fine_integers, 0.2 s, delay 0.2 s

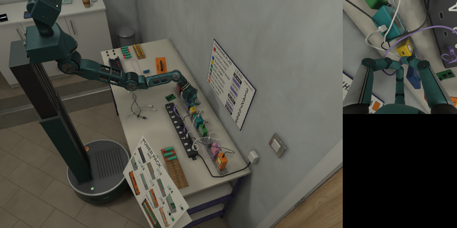R 727 -195 119, 29 -4 -96, -46 87 -18, 3, tips 0 -7 136, 10 6 154, -9 5 137. Base. Camera 221 -1145 1298, 22 60 -77, 94 -34 1
72681,-19450,11854,-7149,27770,-1671,278,0,-723,13572,1018,588,15356,-874,505,13726,0,0,0

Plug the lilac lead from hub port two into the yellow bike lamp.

72773,-19647,10980,-7328,27828,-1914,0,0,352,12654,-32,17,14761,693,-434,12272,0,0,-3
